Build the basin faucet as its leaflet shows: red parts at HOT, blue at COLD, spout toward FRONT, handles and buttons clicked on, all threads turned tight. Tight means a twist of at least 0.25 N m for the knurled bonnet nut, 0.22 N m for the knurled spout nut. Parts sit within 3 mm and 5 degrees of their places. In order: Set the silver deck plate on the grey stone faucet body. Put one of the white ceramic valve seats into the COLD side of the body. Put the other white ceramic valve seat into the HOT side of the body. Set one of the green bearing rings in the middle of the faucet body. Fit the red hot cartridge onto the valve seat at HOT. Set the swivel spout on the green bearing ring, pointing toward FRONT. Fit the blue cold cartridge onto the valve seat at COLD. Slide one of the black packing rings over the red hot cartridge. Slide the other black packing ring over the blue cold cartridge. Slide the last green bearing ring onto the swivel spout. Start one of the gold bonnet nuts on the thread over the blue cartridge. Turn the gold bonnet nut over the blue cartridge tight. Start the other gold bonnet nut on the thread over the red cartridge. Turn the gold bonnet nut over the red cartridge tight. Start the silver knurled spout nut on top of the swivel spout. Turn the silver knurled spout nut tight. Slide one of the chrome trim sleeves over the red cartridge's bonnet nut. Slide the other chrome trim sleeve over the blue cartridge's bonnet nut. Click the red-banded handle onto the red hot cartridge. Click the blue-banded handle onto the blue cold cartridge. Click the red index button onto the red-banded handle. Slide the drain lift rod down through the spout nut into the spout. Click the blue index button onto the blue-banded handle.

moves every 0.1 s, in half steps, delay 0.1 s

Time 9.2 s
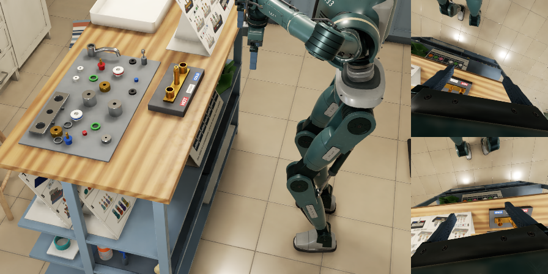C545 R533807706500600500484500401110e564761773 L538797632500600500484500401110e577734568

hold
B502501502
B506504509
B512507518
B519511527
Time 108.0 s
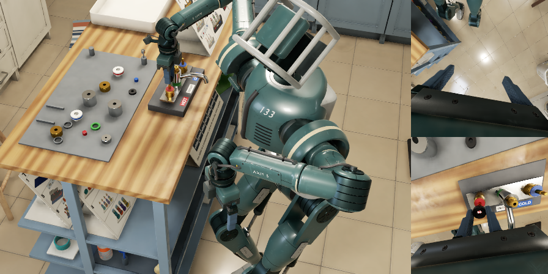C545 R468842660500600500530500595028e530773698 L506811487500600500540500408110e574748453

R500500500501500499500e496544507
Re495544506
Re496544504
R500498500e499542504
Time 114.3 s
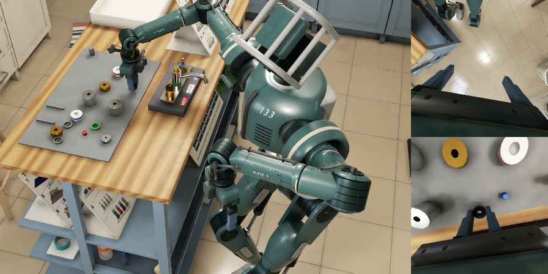C545 R434862677500600500531500595027e504792696 L506811487500600500540500408110e574749453

R582456535
R586464536
R588466538
R588466538e593502499
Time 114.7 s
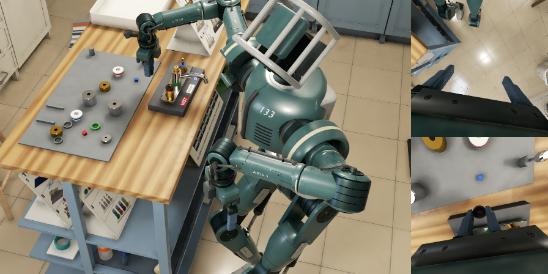C545 R450852684499600500531500595027e523792700 L506811487500600500540500408110e574749453

R588464538e590504494
R583466537e589500490
R578470534e582496486
R562484527e560500485
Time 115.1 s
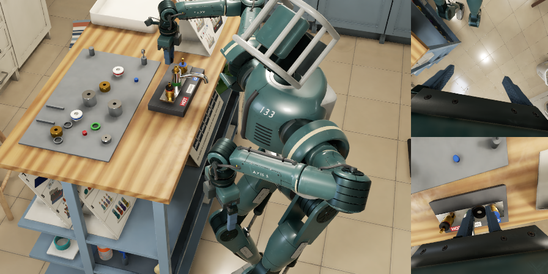C545 R469844692499600500531500595027e543792699 L506811487500600500540500408110e574749453

R542496520e541500489
R520502508e520502494
R506500503
hold
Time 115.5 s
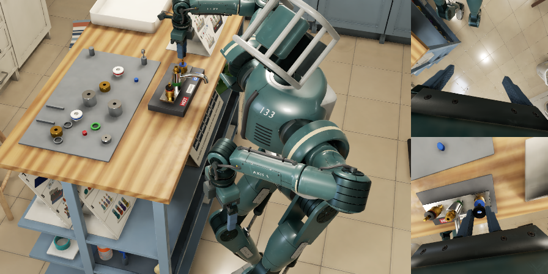C545 R479842696500600500531500595027e553792696 L506811487500600500540500408110e574749453

hold
R500512500
R499524499
R501528499
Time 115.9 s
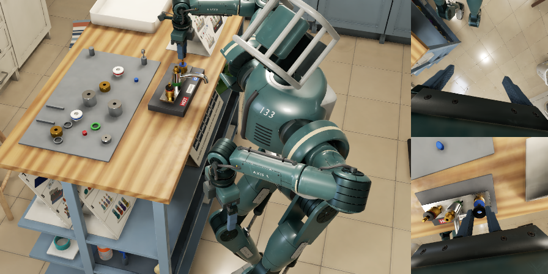C545 R479844696500600500531500595027e553792696 L506811487500600500540500408110e574749453

R500526500
R500526500
R500524500
R500520500
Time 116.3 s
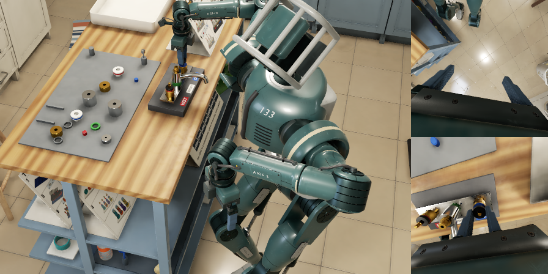C545 R479849696500600500531500595027e553793696 L506811487500600500540500408110e574749453

R500516500e500506500
R500510500e500506500
Re500506500 Le500494503
hold
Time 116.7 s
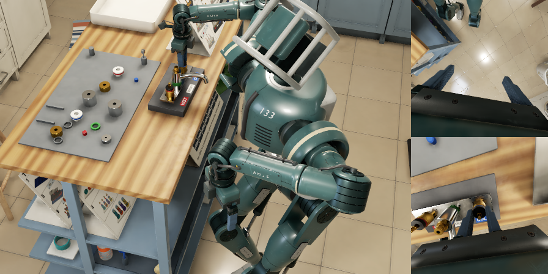C545 R479852696500600500531500595027e553794696 L506811487500600500540500408110e574749453

hold
R500500500501500499512
hold
hold
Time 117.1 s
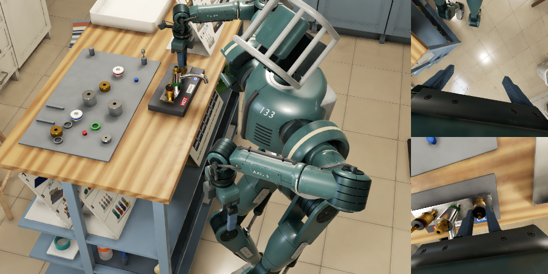C545 R479852695500600501530499595031e553794696 L506811487500600500540500408110e574748453

hold
hold
hold
R500480500
R499456499
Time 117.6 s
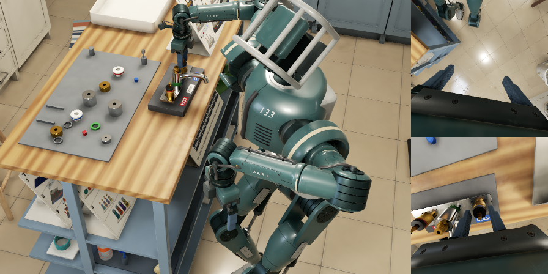C545 R479852696500600501531499595039e553794697 L506811487500600500540500408110e574748453

R491438492499498501500
R479434481499498501512e479494508
R456452462500498500500e448498515
R434480444500496500500e423494516
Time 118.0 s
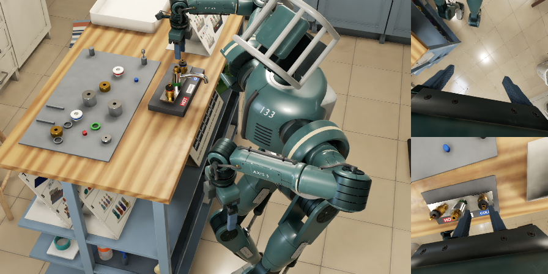C545 R476839693499600501530500595044e551792697 L506811487500600500540500408110e574748453

R424504435e411496516
R423518433500498500500e408498510
R423522433500498500500e405498505
R425524433e404500498
